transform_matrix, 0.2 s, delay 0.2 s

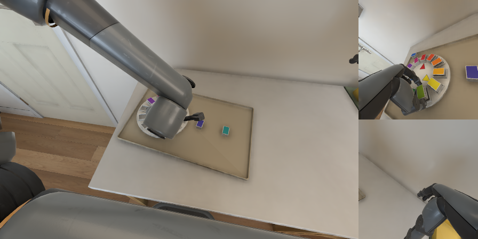R 518 -418 1025, 0 0 -100, 100 0 0, 96, tips 17 -13 122, 29 106 123, 6 107 125, -18 107 121. L 397 114 820, 1 0 -100, -85 -53 -1, 17, tips 17 -23 123, 26 -69 125, 6 -44 67, -13 -41 59. Camera 121 12 1276, 57 10 -82, 17 -99 0
right matrix: 0.001 1.000 -0.001 0.518 1.000 -0.001 0.000 -0.418 0.000 -0.001 -1.000 1.025; gripper: 0.096; thumb: 0.017 -0.013 0.122; index: 0.029 0.106 0.123; middle: 0.006 0.107 0.125; ring: -0.018 0.107 0.121
left matrix: 0.527 -0.850 0.010 0.397 -0.850 -0.527 0.000 0.114 0.006 -0.009 -1.000 0.820; gripper: 0.017; thumb: 0.017 -0.023 0.123; index: 0.026 -0.069 0.125; middle: 0.006 -0.044 0.067; ring: -0.013 -0.041 0.059

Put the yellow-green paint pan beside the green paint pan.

right matrix: 0.002 1.000 -0.001 0.518 1.000 -0.002 0.000 -0.418 0.000 -0.001 -1.000 1.025
left matrix: 0.530 -0.848 0.010 0.397 -0.848 -0.530 -0.001 0.114 0.006 -0.008 -1.000 0.810; gripper: 0.002; thumb: 0.018 -0.026 0.123; index: 0.025 -0.065 0.124; middle: 0.006 -0.044 0.068
